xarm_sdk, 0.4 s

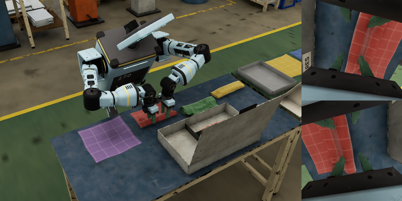R 455 -56 48, 0 9 -100, 100 1 0, 44. L 454 42 46, 0 -8 -100, -100 1 0, 44. Base. Camera 1678 -792 1272, -68 41 -61, 52 85 -1
right.set_servo_cartesian([455.3, -56.1, 47.9, 179.9, -5.2, 90.3])
right.set_gripper_position(338)
left.set_servo_cartesian([454.1, 42.0, 46.4, -179.9, -4.4, -90.7])
left.set_gripper_position(342)
base.move(0.0, 0.0, 0.0)

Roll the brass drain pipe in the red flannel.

right.set_servo_cartesian([443.3, -56.2, 49.2, 180.0, -5.2, 90.3])
left.set_servo_cartesian([442.2, 42.5, 48.2, -179.9, -4.4, -90.7])
